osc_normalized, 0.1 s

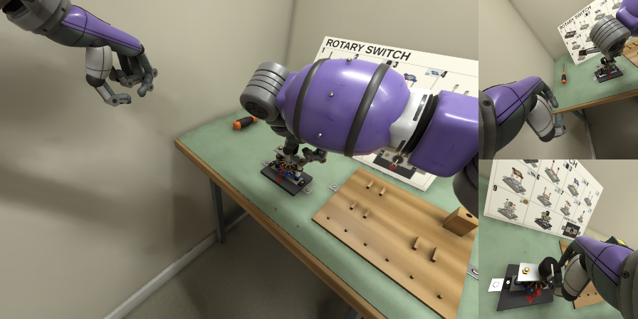R 563 48 66, 2 -4 -100, 63 -78 4, 7, tips 17 31 106, 18 63 108, 6 43 74, -10 41 65. L 401 335 235, 0 0 -100, -100 7 0, 7, tips 18 -31 107, 18 -63 108, 6 -43 74, -10 -40 66. Base. Head 25 42. Camera 181 36 393, 67 31 -67, 42 -91 0

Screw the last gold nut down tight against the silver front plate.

[-0.001, 0.000, 0.005, -0.001, 0.001, 0.187, 0.85, 0.000, 0.000, 0.000, 0.000, 0.000, 0.000, 0.000, 0.000, 0.000, 0.000, 0.000, 0.000, 0.000, 0.000, 0.000, 0.000, 0.000, 0.000, 0.86, 0.000, 0.000, 0.000, 0.000, 0.000, 0.000, 0.000, 0.000, 0.000, 0.000, 0.000, 0.000, 0.000, 0.000, 0.000, 0.000, 0.000]
